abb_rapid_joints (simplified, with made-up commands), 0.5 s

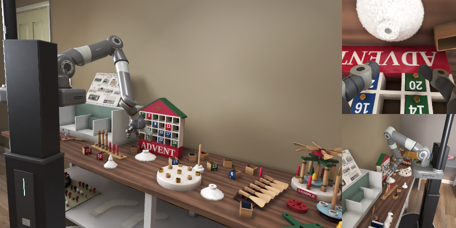R joints 12 62 -37 131 -25 -61 -37, 419 -326 123, 48 -20 -86, 35 94 -3, 61, tips 0 -43 176, 30 124 157, 0 41 178, -30 125 157. Torso joints 935. Base. Camera -848 -867 517, 95 28 -16, 29 -96 5
MoveAbsJ [11.6,61.8,-36.9,130.9,-24.6,-60.5,-37.0], v10, fine, tool0;
g_MoveTo 60.8;
Set_thumb [0.0,-43.3,175.9];
Set_index [30.3,124.4,157.1];
Set_middle [0.0,40.9,177.9];
Set_ring [-30.3,125.0,156.5];
Set_torso [934.8];
Set_base [0.0,0.0,0.0];

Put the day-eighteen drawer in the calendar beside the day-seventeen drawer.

MoveAbsJ [2.6,55.6,-32.0,135.2,-15.9,-42.4,-27.8], v150, fine, tool0;
g_MoveTo 60.9;
Set_thumb [0.0,-43.5,175.3];
Set_index [30.3,124.3,157.3];
Set_middle [0.0,41.2,177.9];
Set_ring [-30.3,125.0,156.3];
Set_base [-0.1,0.0,0.0];
